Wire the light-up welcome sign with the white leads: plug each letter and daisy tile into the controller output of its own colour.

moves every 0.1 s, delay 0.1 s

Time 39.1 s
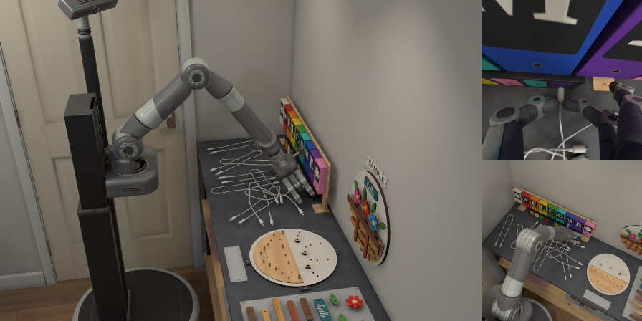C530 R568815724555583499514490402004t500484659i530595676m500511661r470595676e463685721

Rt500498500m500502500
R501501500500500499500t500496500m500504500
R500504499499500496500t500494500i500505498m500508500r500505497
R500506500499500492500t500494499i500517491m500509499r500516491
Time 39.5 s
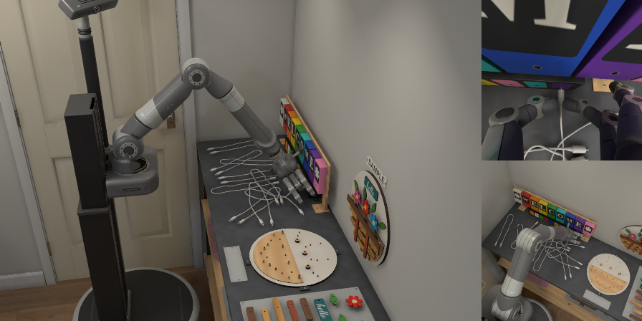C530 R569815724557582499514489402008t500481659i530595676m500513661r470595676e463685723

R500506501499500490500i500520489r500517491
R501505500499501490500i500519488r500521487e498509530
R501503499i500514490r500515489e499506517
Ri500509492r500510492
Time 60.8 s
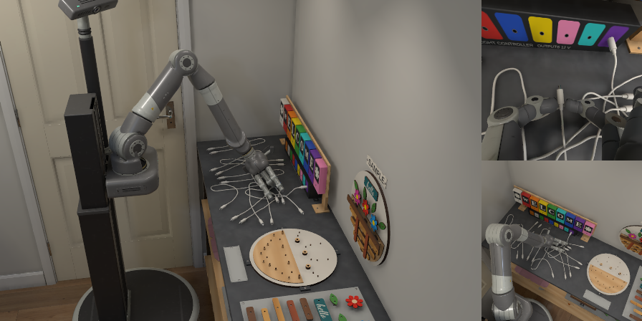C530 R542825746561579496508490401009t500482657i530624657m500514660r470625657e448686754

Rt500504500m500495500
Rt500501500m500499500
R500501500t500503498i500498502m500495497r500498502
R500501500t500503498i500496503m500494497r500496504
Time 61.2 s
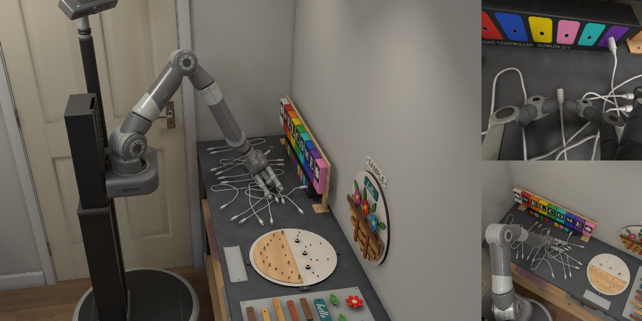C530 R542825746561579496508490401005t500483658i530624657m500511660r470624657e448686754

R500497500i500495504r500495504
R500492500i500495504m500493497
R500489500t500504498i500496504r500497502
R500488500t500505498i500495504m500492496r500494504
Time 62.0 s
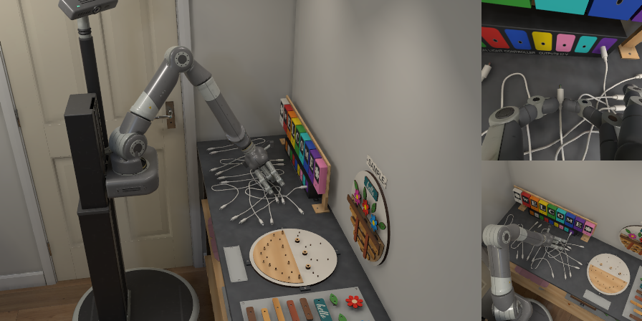C530 R542818746561579496508489401004t500483658i530613666m500511660r470612666e444682752

Rt500508496m500488493r500493504
Ri500494503r500494504
Rt500509495i500495503m500487492r500494504
Ri500494503m500486492r500494504
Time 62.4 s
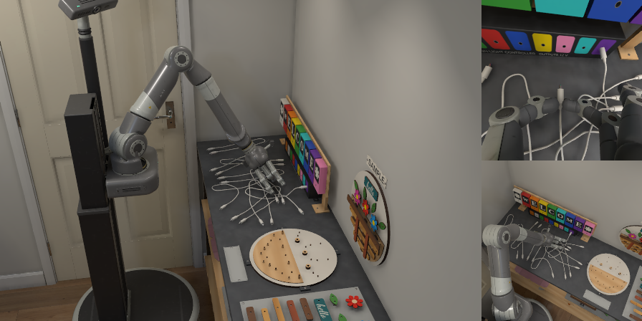C530 R542817746561579496508489401004t500483658i530605671m500511660r470605671e443681752

R504494492500500501500i500493504m500485491r500494503
R510487481500499502500
R515487476500499502500t500510494i500495502r500496502
R518492477500498503500t500511494m500483490r500497501
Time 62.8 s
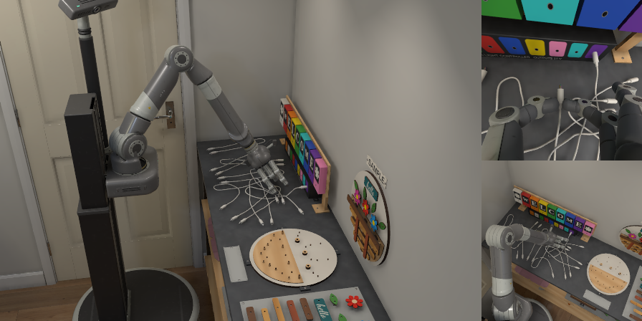C530 R545814741559580496509489401004t500483658i530599675m500511660r470598675e445679747

R521498484500498503500t500510494i500497501m500485491r500497501
R523501487500498503500t500512493m500482489
R522505493t500510494i500498501m500485491r500499501
R522506498
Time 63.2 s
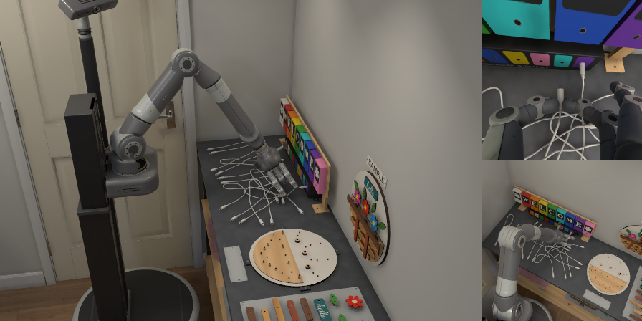C530 R554813734556583498512489401004t500483658i530595676m500511661r470595676e452679736

R520505502
R520503503
R512502502
R504500501
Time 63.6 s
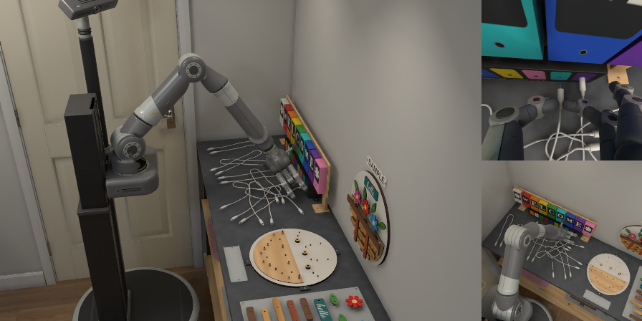C530 R563816735556583498512489401004t500483658i530594676m500511661r470595677e458684734

R500499501
hold
hold
hold
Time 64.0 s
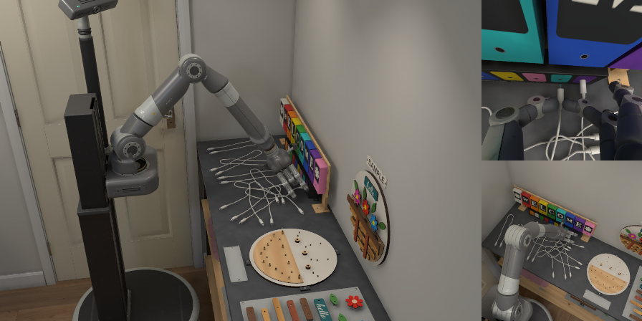C530 R563816735556583498512490401004t500483658i530594676m500511661r470595677e459685734

R502499501500499500500
R505499502500498499500
R507500501
R506500500
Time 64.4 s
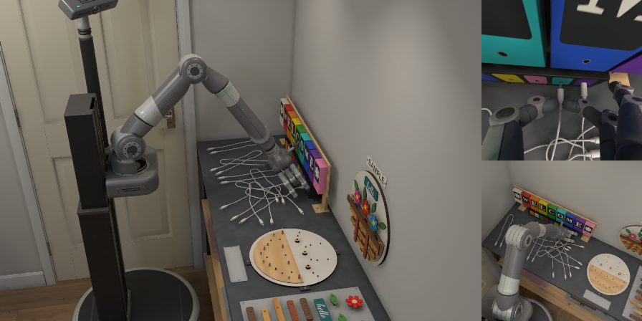C530 R565815735556583499514489402004t500483658i530594676m500511661r470595677e459685734

R505499501
R504499501
R504499501t500511494m500483490
R505499501t500513492m500480487
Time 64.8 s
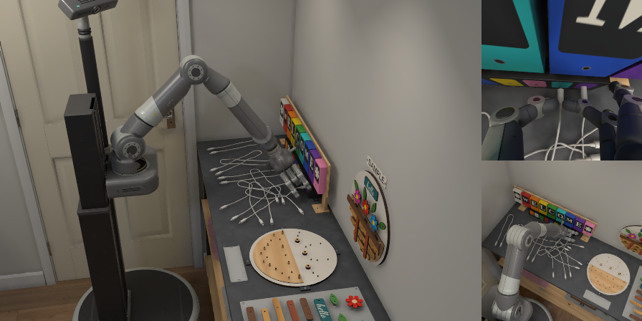C530 R566815736556583499514489402004t500483658i530594676m500511661r470595677e460686733

Rt500514491m500478485
Rt500516489m500475482
Rt500518488m500472480
R503500500500500500500t500520486m500470477
Rt500520487
hold
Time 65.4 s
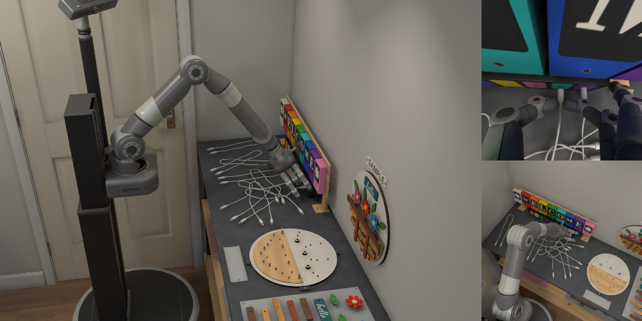C530 R567815736556583499514489402004t500484658i530594676m500511660r470595677e461686733

Rt500515490m500476484
R501500500t500505497m500491495
Rt500499500m500501500
R500500500t500498500m500502500
R500500500500500499500t500496500m500504500
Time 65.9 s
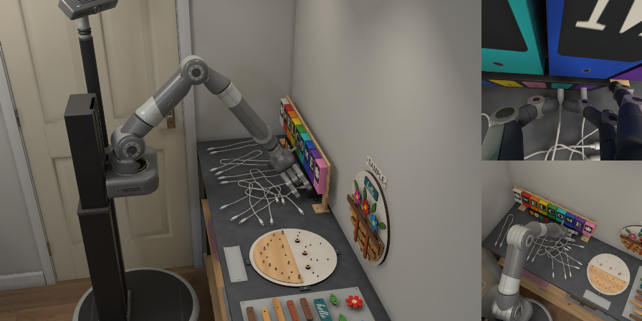C530 R567815736556583499514489402004t500483658i530594676m500511660r470595677e461686733

R500503500498500494500t500495500m500505500
R499504501496499488500t500494500i500514493m500509500r500515492
R499504502495498485500i500520489r500520488e490514544
R500503500495498484500t500498500i500522486r500521487e490519547
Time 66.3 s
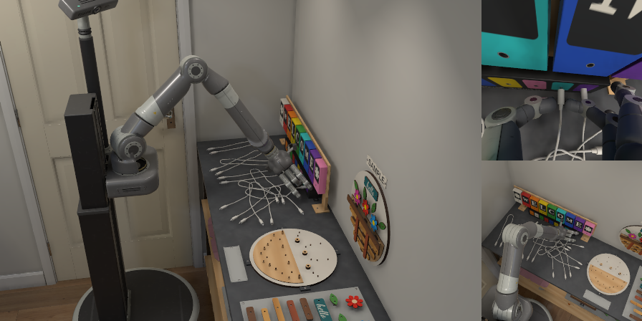C530 R567816736566575497513484402017t500478658i530602673m500518660r470602673e459688740

R500504500495498484500i500516489r500516489
R500503499495498485500i500511491r500511492
R500502499496499491500i500506495r500506495
Ri500502498r500503497
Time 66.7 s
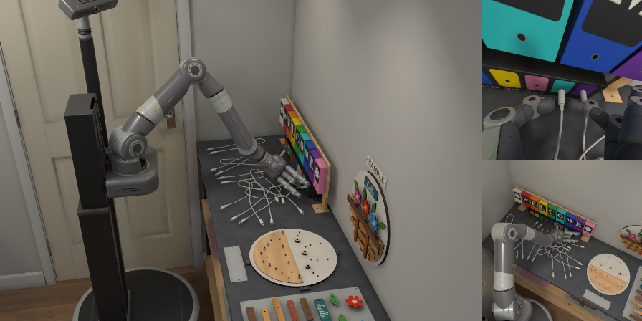C530 R568817736581559494512474404021t500477658i530621661m500521661r470623659e456697759

Ri500505496r500502498
R500500500500500499500
Rr500503497
Ri500501499
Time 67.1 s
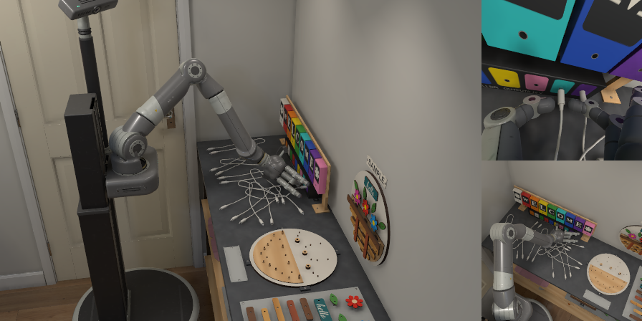C530 R568817736581558494512473404021t500477658i530625657m500521661r470622659e456698760

Rt500504500m500495500r500503497
Rt500505500
R500500499m500494500
Rt500504500m500494500r500503497
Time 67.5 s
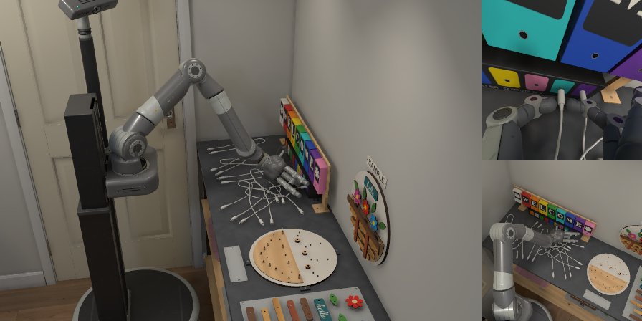C530 R568817736581558494512473404014t500480658i530625657m500517661r470622660e456698760

Rt500503500m500494500
Rt500499499m500494499
Rt500502497i500499501m500494496r500503497
Rt500510493i500495504m500483489r500500499
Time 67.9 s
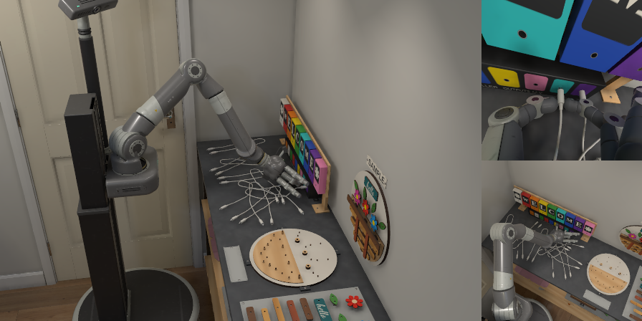C530 R568817735581558494512473404008t500481658i530625657m500512661r470621661e456698759

Rt500518489i500493506m500475481r500497503
Rt500519489i500493506m500474481r500494505
Rt500519489i500492506m500473481r500494505
R499500500i500492506m500472481r500493505
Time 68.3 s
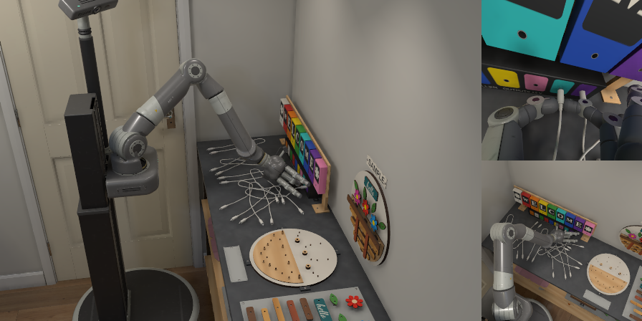C530 R568817736581558494512473404005t500483657i530618663m500511659r470616665e456698759

Ri500492506m500472480
Ri500492505r500496503
Ri500493505r500495503
hold
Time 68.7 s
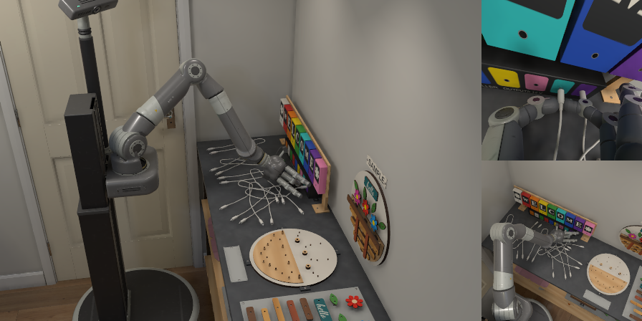C530 R568818736581558494512473404005t500483657i530607670m500511660r470609669e456698760

Ri500496502r500499501
Ri500508494r500512491
Ri500510493r500513490
Ri500515489r500512491
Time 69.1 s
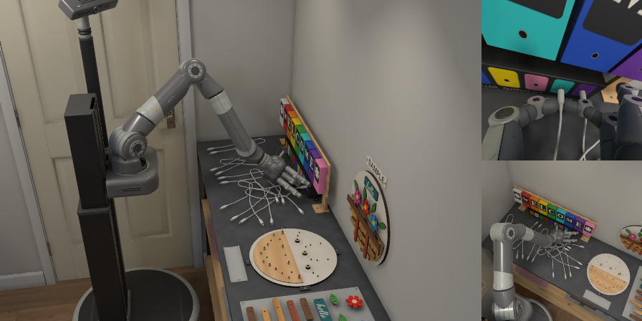C530 R568818736581558494512473404005t500483657i530611668m500511660r470614665e456698760

Ri500514489r500512490
Ri500512490
hold
Rr500503497
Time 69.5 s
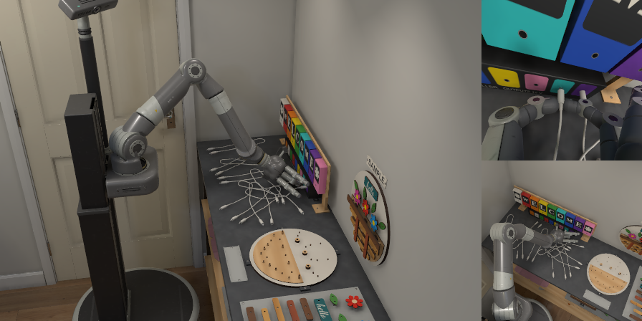C530 R568818736581558494512473404005t500483657i530624657m500511660r470624658e456698760

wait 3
R500500499
R502501500
R504501500
R507500500
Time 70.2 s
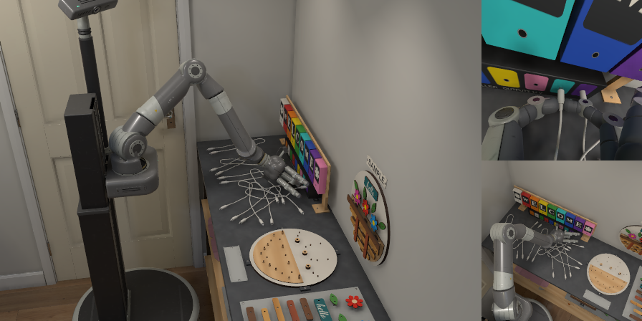C530 R568818736581558494512473404005t500484657i530626656m500512659r470624658e456698760

R510499501
R512498501
R510499501
hold
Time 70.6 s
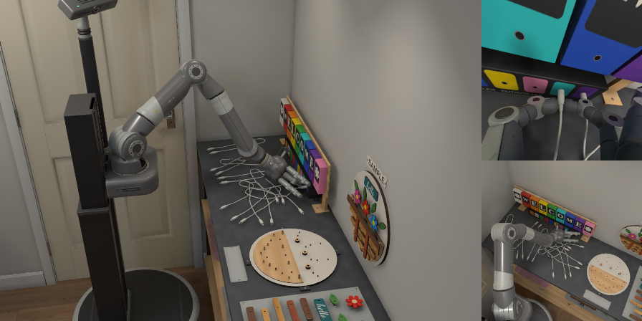C530 R569818736581558494512473404005t500484657i530626656m500512659r470624658e457699759

R507499501
R506499500
hold
hold
R504499500t500509495m500484491r500502498
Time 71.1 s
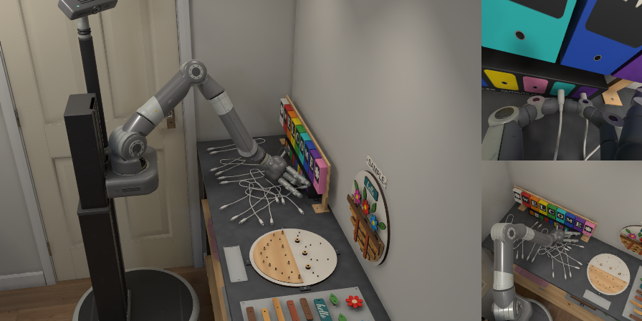C530 R569818736581558494512473404005t500484657i530626656m500512659r470624658e457699759

R501500500t500500501m500499500r500501500
Rt500498500m500501500
R500499500t500497500m500502500
R494494500500500502500t500496499m500503499r500499501
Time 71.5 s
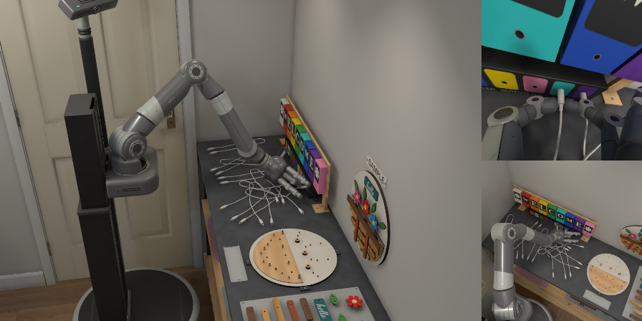C530 R569818736581558494512473404008t500482657i530626656m500513660r470623658e457699759

R487488499499501504500t500494501m500507500r500499501
R479483497499502508500t500496500i500499501m500507500r500501500
R476482496499504513500t500498501
R475482495498507517500
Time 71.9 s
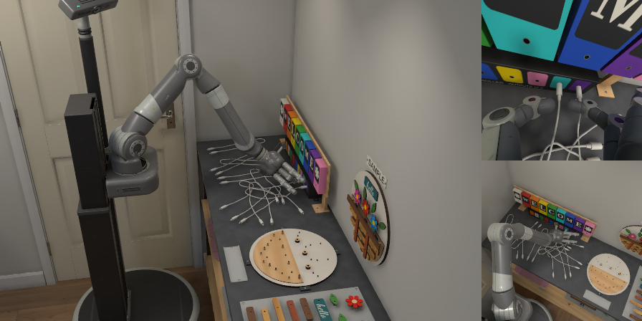C530 R561812734574567491512474404020t500477657i530625656m500520660r470625657e449689756

R474482495498511519500
R476484497500515516500
R481487497501519512500r500502498
R487492496502524506500
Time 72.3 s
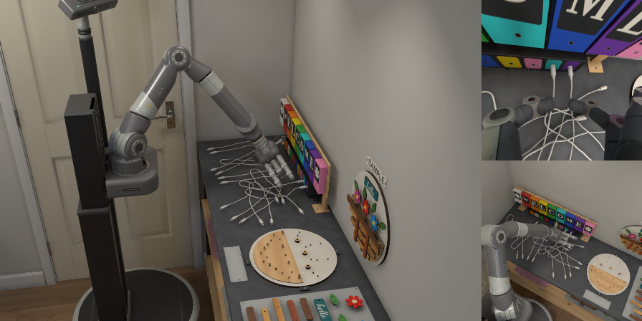C530 R551806732555581479500475403021t500477658i530625657m500521660r470623659e441683757

R491495497502527501500e488522534
R494496498502528499500r500503497e491526534
R495496497502528497500e493531534
R495496497501528497500e495533531
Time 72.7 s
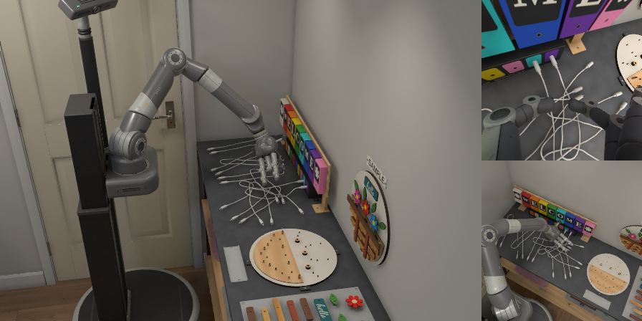C530 R546803731542583463462479410021t500477658i530625657m500521660r470623659e436691770

R495496497500529497500e500534526
R496497497500529496500e504532520
R496497497500528496500e507531515
R495497496500528497500
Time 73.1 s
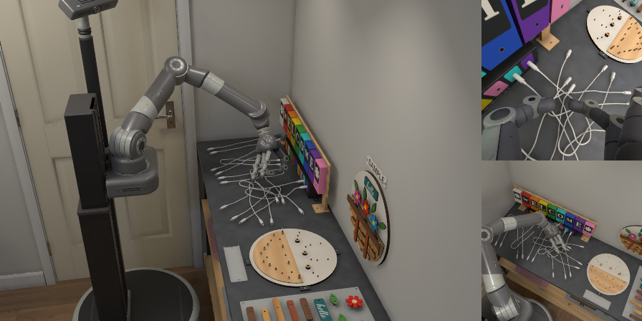C530 R543802729525581447422484439021t500477658i530625657m500521660r470623659e436708783

R495497496499528497500
R496500495499526497500
R497504494499523497500
R498511492499517498500
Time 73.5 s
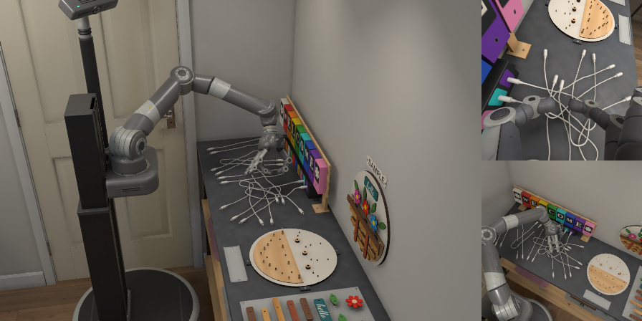C530 R541801727508580441405488471021t500477658i530625657m500521660r470623659e441717785

R499519492499512499500
R500526492500507500500
R501528491
R501518494500500500500
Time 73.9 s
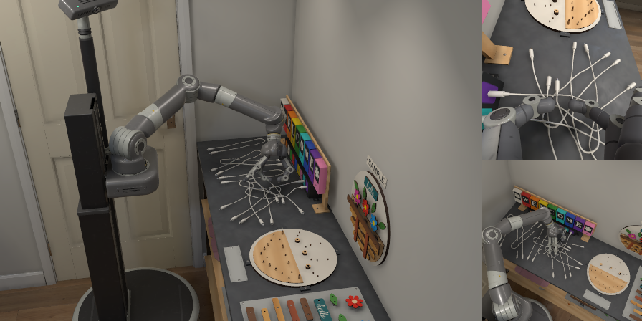C530 R541812723499579439401489487021t500477658i530625657m500521660r470623659e449728784

R499506498
hold
R500500500
hold
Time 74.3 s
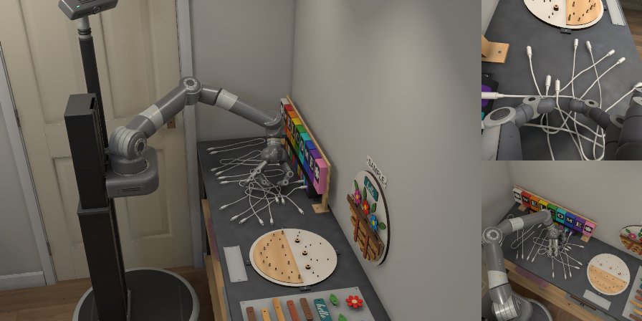C530 R541814723499579439401489487021t500477658i530625657m500521660r470623659e449729784

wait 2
R500500501
hold
R500500501
hold
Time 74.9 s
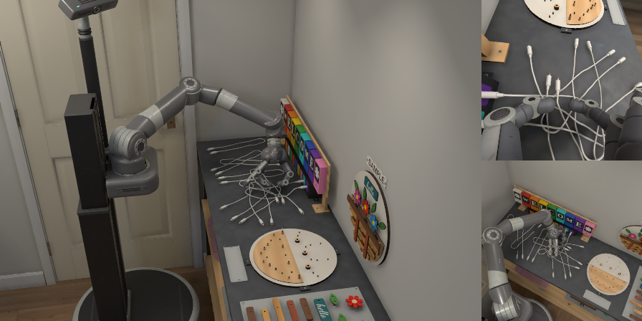C530 R541814723499579439401489487021t500477658i530625657m500521660r470623659e449729784

hold
R505502492511497502500
R509504484521493504500
R511504478525492504500
R510505481525492505500
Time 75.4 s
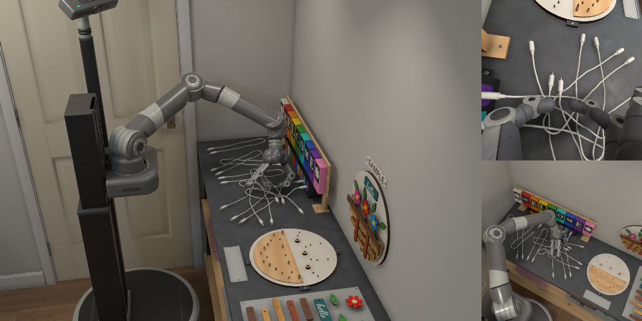C530 R543815720500588452403489480021t500477658i530625657m500521660r470623659e453721777

R510505484524491507500
R511505483523491507500
R510506484521493507500
R508508487517495506500
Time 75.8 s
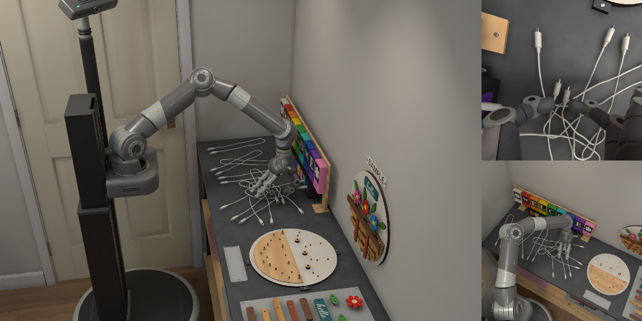C530 R548818712493599489408490462021t500477658i530625657m500521660r470623659e470708748

R506509490512496504500
R504511493508497503500
R501512497
R500513499
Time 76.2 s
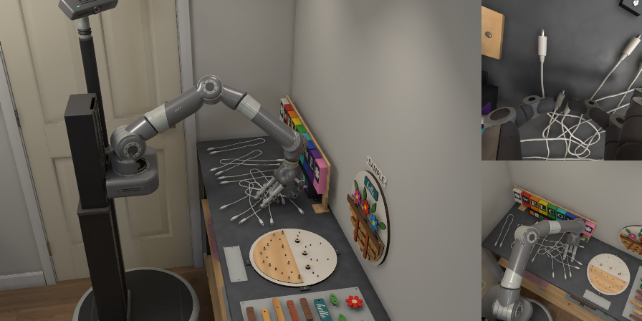C530 R550822709488599504411491456021t500477658i530625657m500521660r470623659e476710739

R500507500
R500502500
Rm500500501
R500501500501500500500
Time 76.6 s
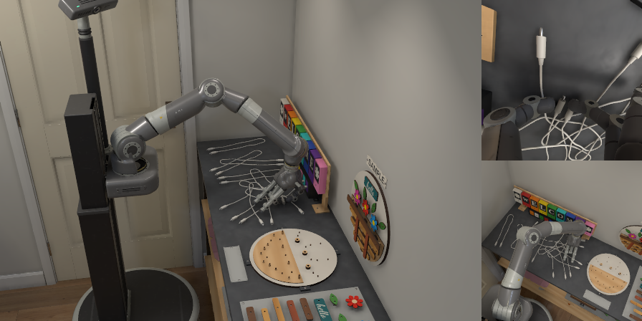C530 R550825709487599505411491455021t500477658i530625657m500521659r470623659e477712738

hold
hold
R499500501
hold
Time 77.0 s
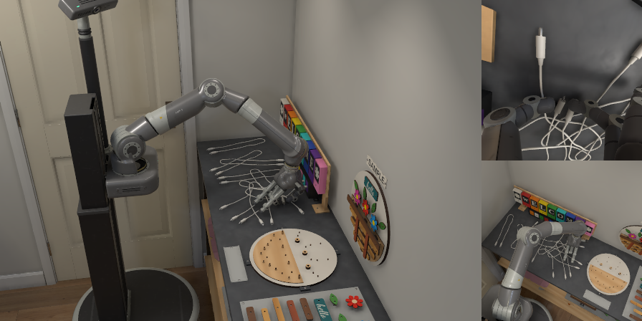C530 R550825709487599506411491455021t500477658i530625657m500521660r470623659e477712737

R500501501m500501501
Rt500501500
hold
hold
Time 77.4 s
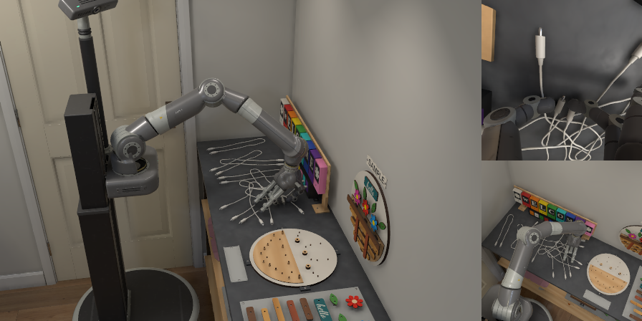C530 R550825709487599506411491455021t500477658i530625657m500521660r470623659e477712738

hold
hold
hold
R500500502
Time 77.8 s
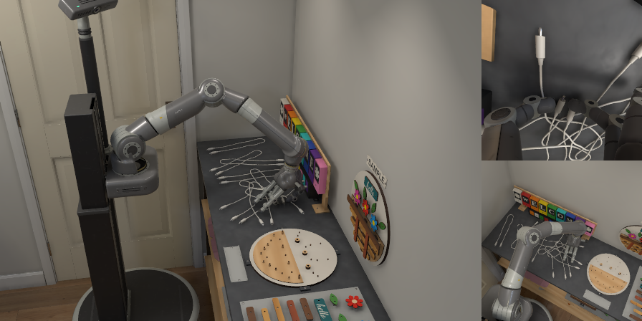C530 R550825709487599506411491455020t500477658i530625657m500521660r470623659e477712738

R499500503
Rt500499501
hold
hold
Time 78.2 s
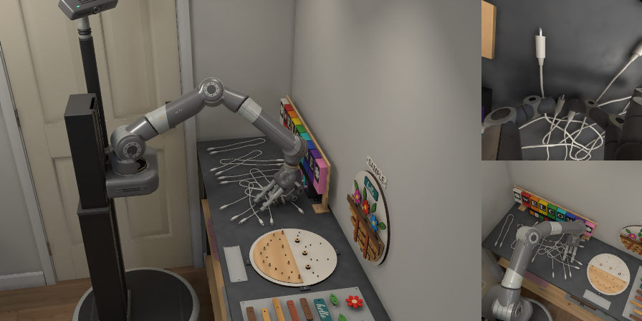C530 R550825710487599506411491455020t500477658i530625657m500521660r470623659e477712738

Rt500505500m500495500r500502498
R500501499
Rm500495500
Rt500504500m500495500
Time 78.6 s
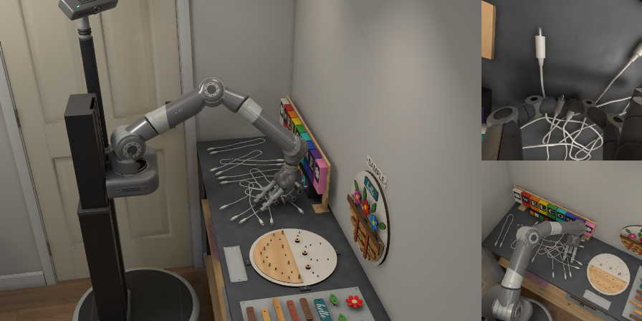C530 R550825709487599506411491455013t500480658i530625657m500517660r470622660e477712738

R500500500t500504500m500495500
Rm500495500
R500500500t500500499m500499500
Rt500503498i500498502m500494497r500502498
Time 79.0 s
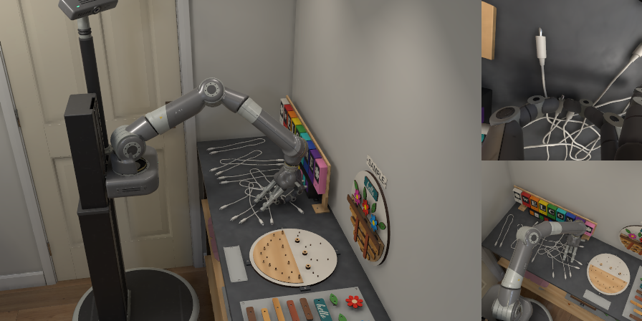C530 R550825709488599506411491455006t500483659i530625657m500513661r470622660e477712738

R500498500499500501500t500504497i500496503m500493496r500499500
R500495500499500502500t500505497i500495505m500493496r500498502
R500493500498500503500t500505497i500495504m500492496r500498501
R500492499498500503500t500505497i500493506r500499500
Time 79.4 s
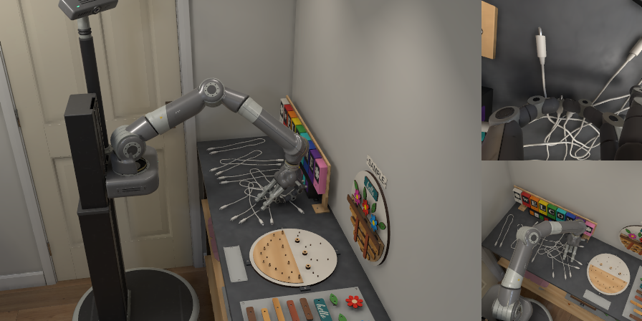C530 R550824709486599505411489456004t500484658i530620661m500511660r470617664e477712738

R501494500499500502500t500506497i500493505m500491495
Rm500490495r500502499
R500500500
Rt500507496i500495503m500489494r500502498
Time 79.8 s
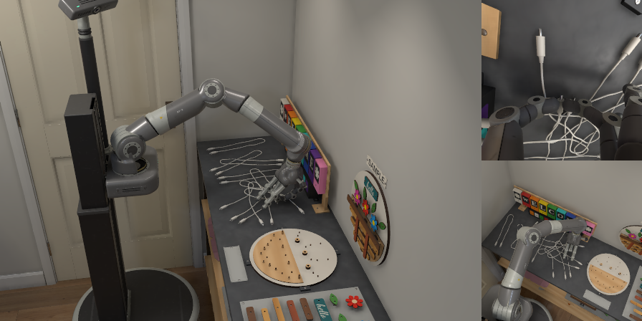C530 R550822709483599503411486456004t500484658i530613666m500511660r470613667e477713738

Rt500508496i500493504m500488493
R500499495500501500500t500509496i500493504m500487493r500497502
R501499481498505501500t500509495i500495503m500487492r500494504
R502499467497509501500t500509495i500496502m500486491r500493505
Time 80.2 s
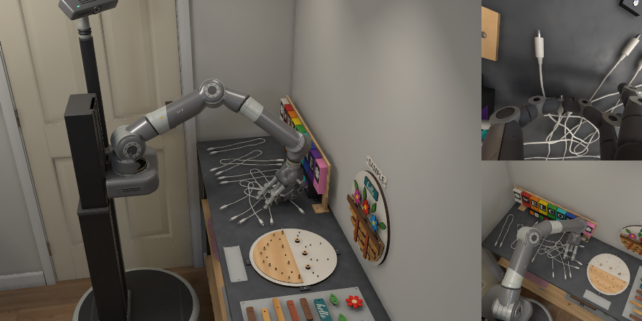C530 R550821708483598503411486457003t500484658i530606670m500511660r470613666e477713738

R502500462497510501500t500509495i500496502m500485491r500494504
R502500461498510501500t500510494i500496502m500484490r500495503
R503500463498509501500
R503501466497508501500t500511494i500496502m500483489r500497502
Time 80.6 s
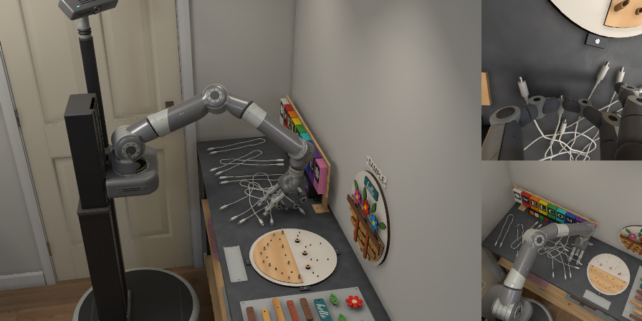C530 R551821691481598502406482472003t500484658i530602673m500511660r470605671e481716731

R502502471497507500500i500496502m500482489r500496502
R502504475498505500500
R502507480499503500500t500511493i500497502m500481488
R502507486i500497502r500497501
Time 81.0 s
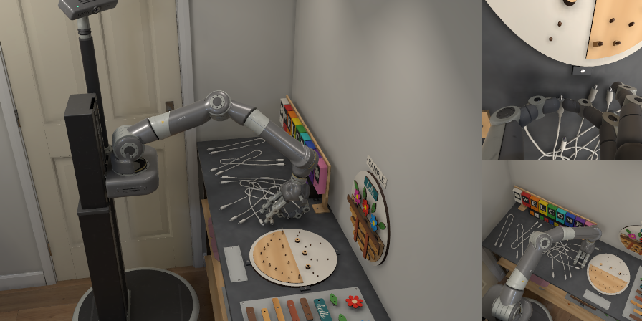C530 R552823679480598500404481482003t500485658i530598674m500511660r470601674e484720724

R501504493r500496502
hold
Rr500496502
R499500500500501500500
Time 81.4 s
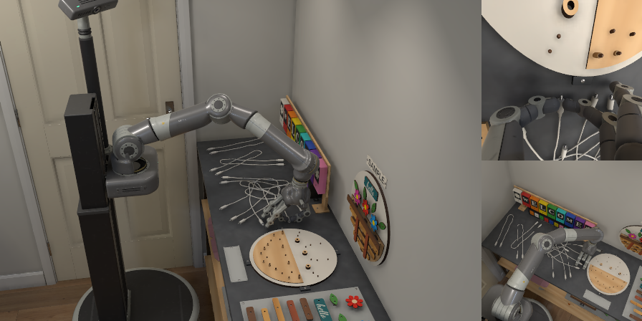C530 R552824676481598500403481482003t500485658i530595676m500511660r470597675e485722721

hold
Rt500507496m500487493
Rt500502499m500497498r500501500
Rt500499500m500501500
